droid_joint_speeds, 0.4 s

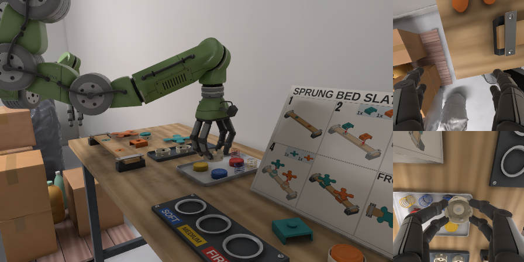R joints 34 -24 79 57 124 144 -81, 403 -413 95, 1 1 -100, -98 18 -1, 38, tips 19 -26 146, 18 27 146, -18 28 146, -18 -28 146. L joints 31 -27 68 76 112 157 143, 379 379 88, 0 0 -100, -47 -89 0, 126, tips 18 74 147, 18 -74 147, -18 -74 147, -18 74 147. Torso joints 706. Base. Camera -193 -935 347, 69 68 -24, 69 -72 -3

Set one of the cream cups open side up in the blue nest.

[0.61, -0.46, 0.25, 0.19, 0.03, -0.04, -0.57, 0.82, 0.000, 0.000, 0.000, 0.000, 0.000, 0.000, 0.000, 0.000, 0.000, 0.000, 0.000, 0.000, 0.00, 0.00, 0.00, 0.00, 0.00, 0.00, 0.00, 0.00, 0.000, 0.000, 0.000, 0.000, 0.000, 0.000, 0.000, 0.000, 0.000, 0.000, 0.000, 0.000, 0.000, 0.000, 0.000, 0.000]
